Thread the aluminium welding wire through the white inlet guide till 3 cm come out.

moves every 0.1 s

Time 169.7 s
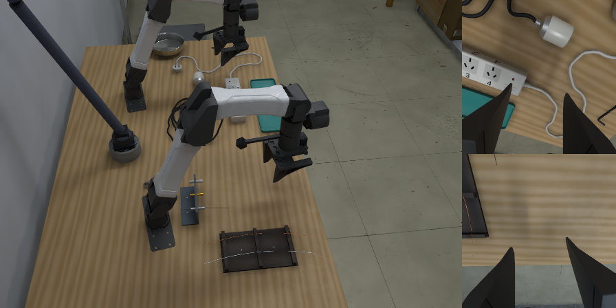C547 R526733451497600500473500596075 L486734594498600499473500596075

R500500500500500500493
R498500497
R495501493500500500487
R489502484
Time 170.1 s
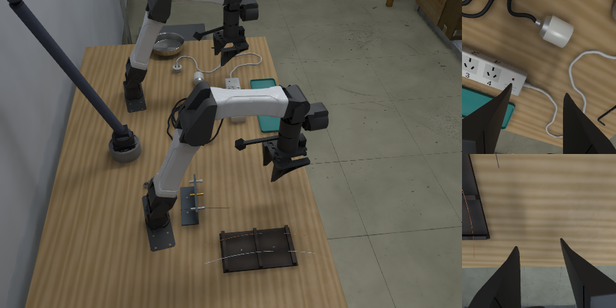C547 R525733449497600499473500596060 L486734594498600499473500596075

R484503473500499499493
R477503463
R472504456500498499493
R469505452
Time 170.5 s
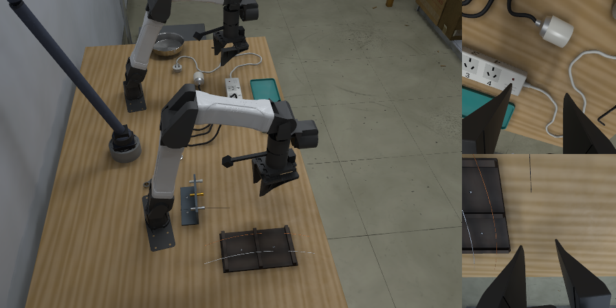C547 R516735434498600499471500596046 L486734594498600499473500596075

R469506451500498499493
R468505451
R467505451501498499492
R467506451
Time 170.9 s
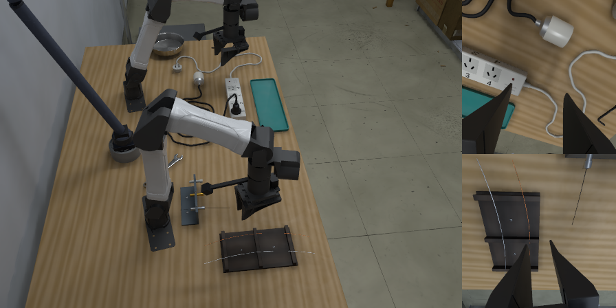C547 R504737414499600500470500595031 L486734594498600499473500596075

R468509452500498500493
R471514456500498500500
R475519463
R480522470
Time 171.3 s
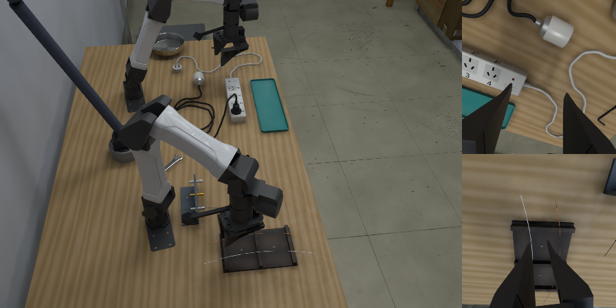C547 R494743397499600500468500595024 L486734594498600499473500596075

R485522478500499499500
R490518486
R494513492
R497508496
